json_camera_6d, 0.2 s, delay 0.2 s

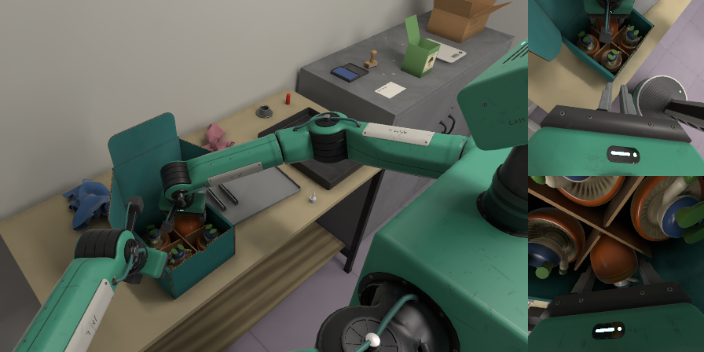R -213 123 1090, -5 54 84, -100 -8 -1, 75. L -223 178 815, 12 28 95, 96 23 -19, 14. Base. Camera 906, 4 -74 -68
{"right": {"position": [-0.213, 0.123, 1.090], "rotation": [-0.058, 0.838, -0.542, -0.997, -0.076, -0.010], "gripper": 0.075}, "left": {"position": [-0.223, 0.178, 0.815], "rotation": [0.271, -0.931, 0.245, 0.956, 0.229, -0.185], "gripper": 0.014}, "base": [0.000, 0.000, 0.000]}

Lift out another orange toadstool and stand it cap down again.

{"right": {"position": [-0.211, 0.103, 1.069], "rotation": [-0.059, 0.881, -0.470, -0.997, -0.073, -0.011], "gripper": 0.073}, "left": {"position": [-0.223, 0.178, 0.815], "rotation": [0.271, -0.931, 0.244, 0.956, 0.229, -0.185], "gripper": 0.014}, "base": [0.000, 0.000, 0.000]}
